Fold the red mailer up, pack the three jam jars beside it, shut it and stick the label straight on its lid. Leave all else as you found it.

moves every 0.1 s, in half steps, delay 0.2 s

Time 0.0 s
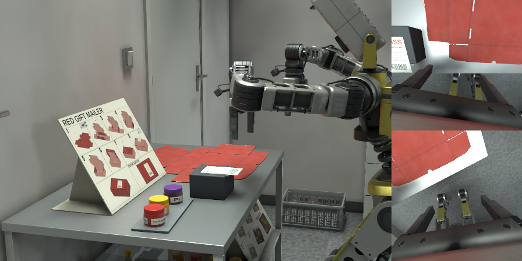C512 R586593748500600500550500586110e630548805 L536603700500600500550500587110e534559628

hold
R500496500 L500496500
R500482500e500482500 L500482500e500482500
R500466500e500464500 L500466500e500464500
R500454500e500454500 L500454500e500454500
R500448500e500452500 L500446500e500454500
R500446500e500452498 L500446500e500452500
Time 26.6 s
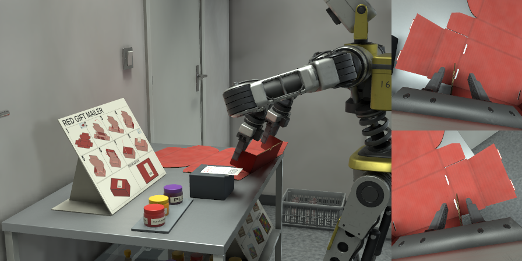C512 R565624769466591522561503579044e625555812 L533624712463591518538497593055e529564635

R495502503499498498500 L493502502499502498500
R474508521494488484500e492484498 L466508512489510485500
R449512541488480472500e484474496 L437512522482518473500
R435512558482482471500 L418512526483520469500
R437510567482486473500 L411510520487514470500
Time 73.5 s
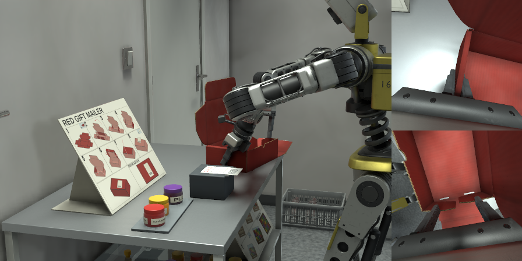C512 R557621775491599488416499555083e625551813 L522634725457586528555500584009e529568642

hold
hold
hold
R502514499500500498500 L500536500
hold
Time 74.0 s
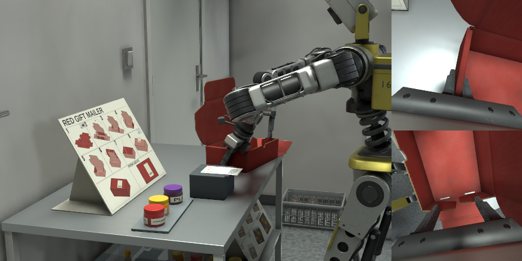C512 R558621775492599488416499555083e625551813 L522635725458586528555500583009e530568643

hold
hold
L500536500500500498523
L500536498498500500500
L498534493488500507500
L492530490480500516500
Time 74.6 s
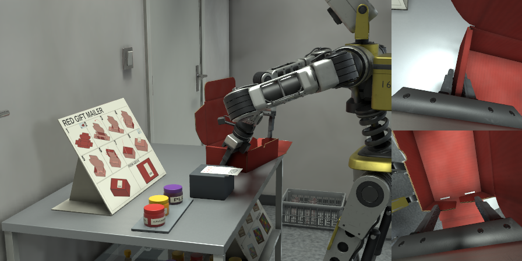C512 R558621775492599489416500555083e625551813 L522636725459587528555500583031e530568643

L493530494485500513500
hold
hold
L498526501503498505500
L501520504513498499500e502506490
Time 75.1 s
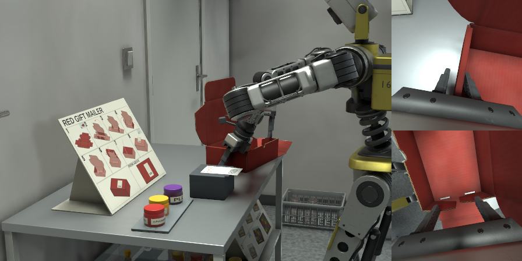C512 R558621775492599489416499555083e625551813 L521636724455587519556511582032e529568646

L502512509520498494500
L501510506515498495500
hold
hold
R500492498500506498467 L498512500501500504468
